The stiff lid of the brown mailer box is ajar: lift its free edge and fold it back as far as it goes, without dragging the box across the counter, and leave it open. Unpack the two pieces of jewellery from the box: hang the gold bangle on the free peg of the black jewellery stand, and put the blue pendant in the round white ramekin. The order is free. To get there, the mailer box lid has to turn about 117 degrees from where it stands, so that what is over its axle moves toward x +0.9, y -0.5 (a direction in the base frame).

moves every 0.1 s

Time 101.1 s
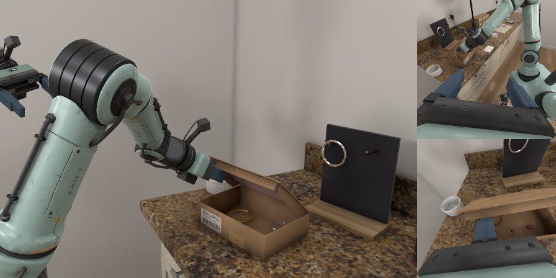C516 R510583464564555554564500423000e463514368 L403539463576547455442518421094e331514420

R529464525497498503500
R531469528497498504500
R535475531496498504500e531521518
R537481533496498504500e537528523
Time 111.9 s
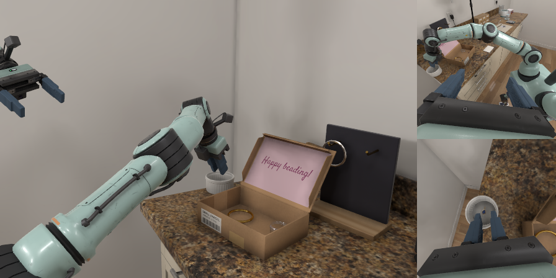C516 R510595509530586541576504435021e480552412 L403539463576547455442518421094e331514421

R514476443499494499500
R521490440498494499500
R525502439498494500500
R528514441498494500500e515483444
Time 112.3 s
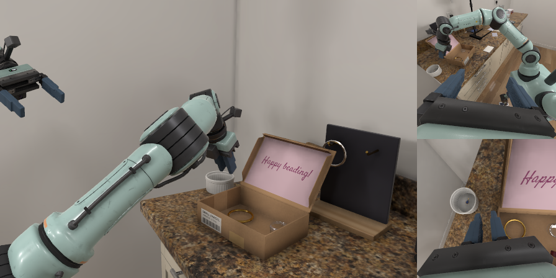C516 R516590490529586542580502441021e486540391 L403539463576547455442518421094e331514421

R530522444499494500500
R530531450499494499500
R529535457499494499500
R522534469499495499500
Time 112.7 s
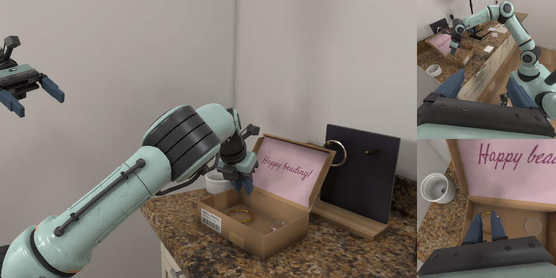C516 R526599472527586543584501446021e490537375 L403539463576547455442518421094e331514421

R515527480499496500500
R508517491
hold
R501502499
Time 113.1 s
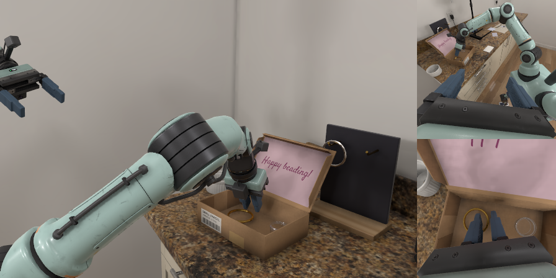C516 R530606467525587543586500450021e492539372 L404539463576547455442518421094e331514420

hold
hold
R500504501
R501509502
R501515503
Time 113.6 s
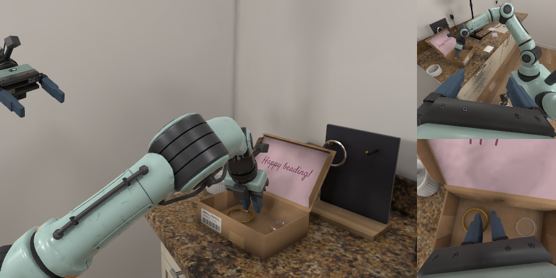C516 R530607467525587543586500449021e493539372 L403539463576547455442518421094e331514420

R502517503
R502515503
R501510502
R501505501
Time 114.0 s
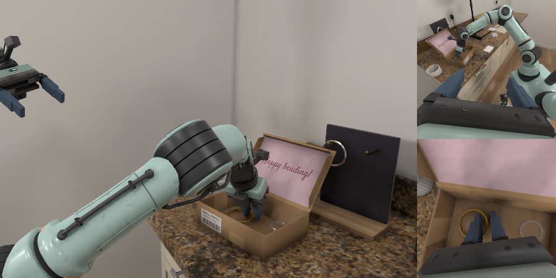C516 R531612468525587543586500450021e494542374 L403539463576547455442518421094e331514420

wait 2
R500500500
hold
R500500500500500500479
hold
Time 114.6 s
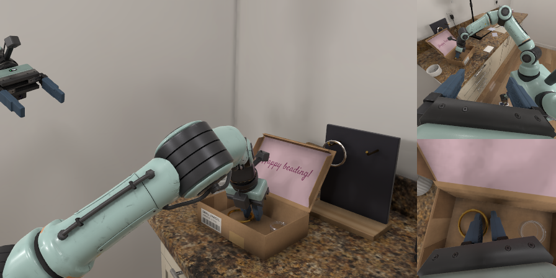C516 R531613468525587543586500449013e494542374 L403539463576547455442518421094e331514420

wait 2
R500500501
hold
R500499500
R500494499501500499500
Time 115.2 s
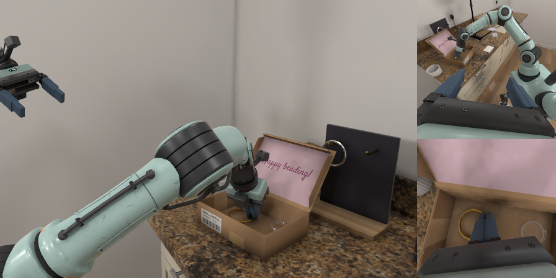C516 R531613468525587543586500449005e494542374 L403539463576547455442518421094e331514420

R500485498502500498500
R501470497505501495500
R504456496509502492500
R509445494513503489500
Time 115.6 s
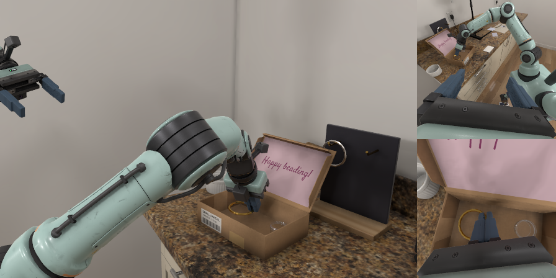C516 R531604467530583547586498449005e491536371 L404539463576547455442518421094e331514420

R514441491516503486500
R519440488517503485500
R523441486518503485500
R527443484518503485500
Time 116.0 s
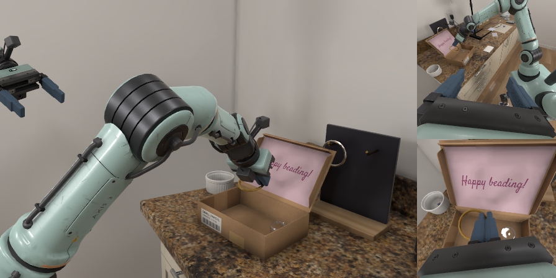C516 R537584463544566560583494445005e479523364 L403539463576547455442518421094e331514421

R531445483518503485500
R534447481517503484500
R537450480517504485500
R540452478518504484500
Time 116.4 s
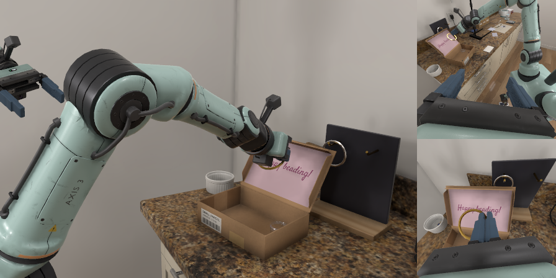C516 R548566457557544570580491440005e468516363 L403539463576547455442518421094e331514421

R544454477518504484500
R548458475518504484500
R550463476518504484500
R553471477518504485500e530518492
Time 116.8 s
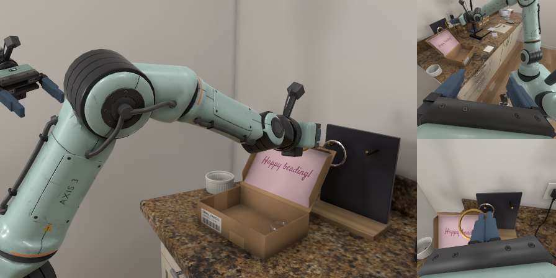C516 R563552449566518573575490435005e470517362 L403539463576547455442518421094e331514420

R555478479518504484500e539526491
R556490483518503484500
R555502487518503484500
R550517494518503485500
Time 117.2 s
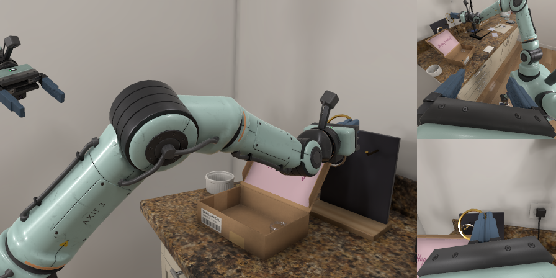C516 R580546443569493572571490431005e485528358 L403539463576547455442518421094e331514420

R543527500517504486500
R530529505514503488500
R519524505510503491500e528548507
R509514504
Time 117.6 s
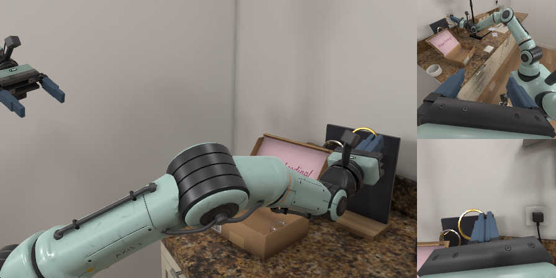C516 R594555443568467565567492426005e500548361 L404539463576547455442518421094e331514420

hold
hold
hold
hold
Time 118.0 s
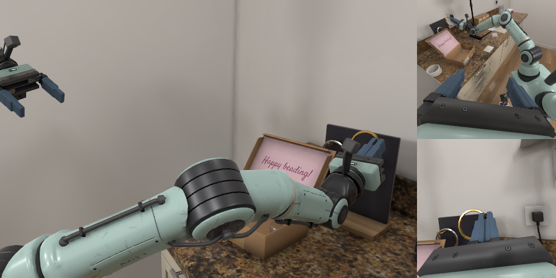C516 R595556444568465564566493425005e501551361 L403539463576547455442518421094e331514420

R503504502
R505508504
R509514509
R512518511
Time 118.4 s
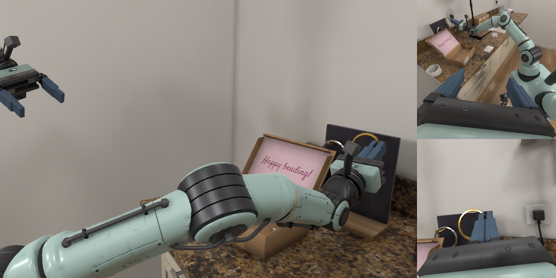C516 R596558445568465564566493426005e503554362 L403539463576547455442518421094e331514420

R513520512
R512520510
R509517507501500500500
R506515503
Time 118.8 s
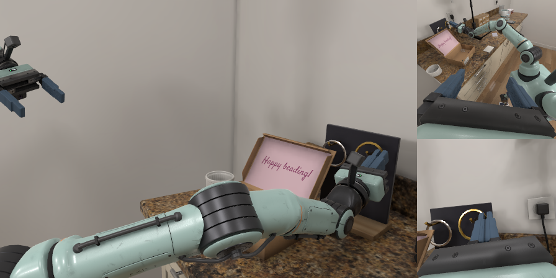C516 R601565449568465564566493426005e505562366 L404539463576547455442518421094e331514420

R504512500
R502509499500500499500
R501505499
hold
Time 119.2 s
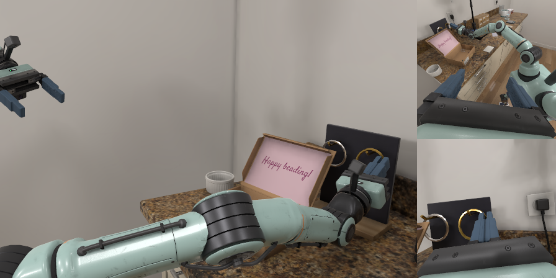C516 R602569449568464564566493426005e506566367 L403539463576547455442518421094e331514420

hold
hold
R500501499500500500513
hold
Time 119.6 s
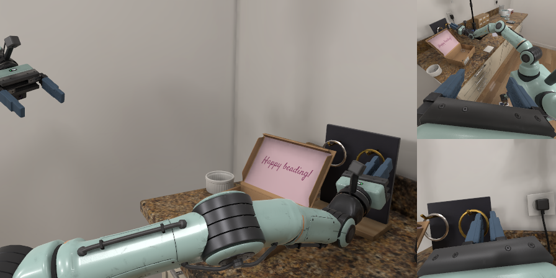C516 R602569449568464564566493426018e506566367 L403539463576547455442518421094e331514420

hold
R500500500
hold
hold
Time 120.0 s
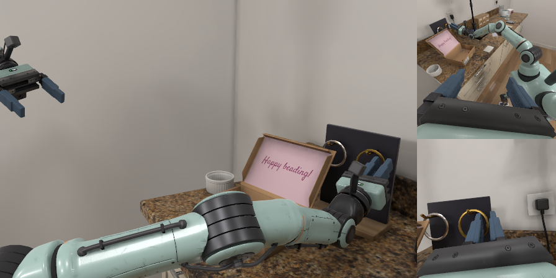C516 R602569448568464564566493426018e506566367 L403539463576547455442518421094e331514420

R499501499
R495502495
R488506488
R479509480
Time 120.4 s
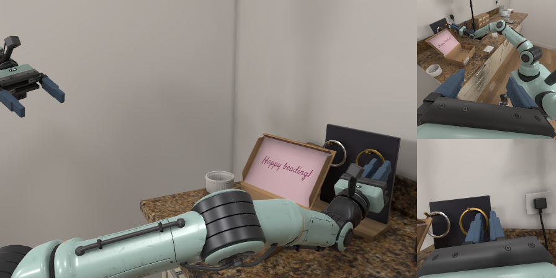C516 R600570446568464564566493426018e506564365 L404539463576547455442518421094e331514420

R470511472
R464511465
R464509465
R470507471
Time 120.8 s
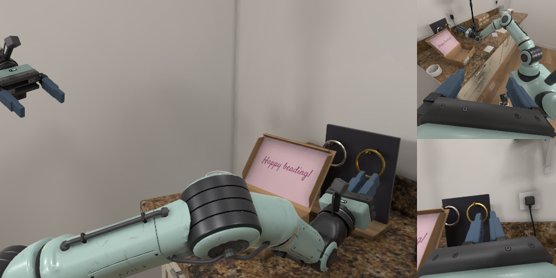C516 R588574435568464564566493425018e503555356 L403539463576547455442518421094e331514421

R480504481
R490502491
hold
hold
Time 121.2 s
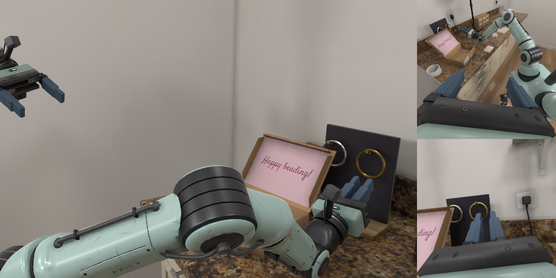C516 R584575432568464564566493425018e501551352 L403539463576547455442518421094e331514420

hold
hold
R500500500
hold
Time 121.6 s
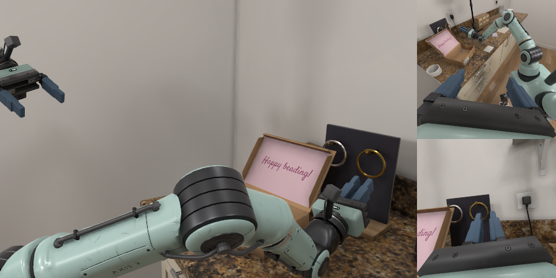C516 R584575432568464564566493426018e501551352 L403539463576547455442518421094e331514420

hold
hold
hold
hold
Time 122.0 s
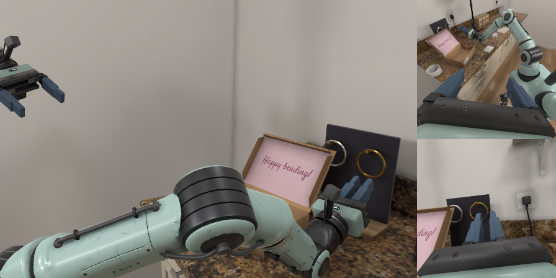C516 R584575432568464564566493426018e501551352 L403539463576547455442518421094e331514420

hold
hold
hold
hold
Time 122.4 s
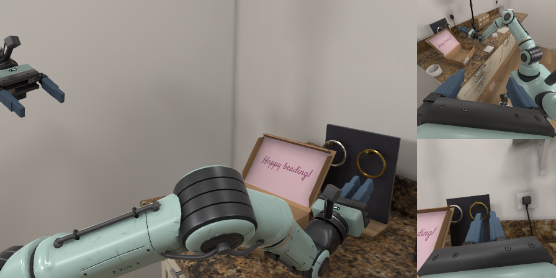C516 R584575432568464564566493426018e501551352 L403539463576547455442518421094e331514420

done
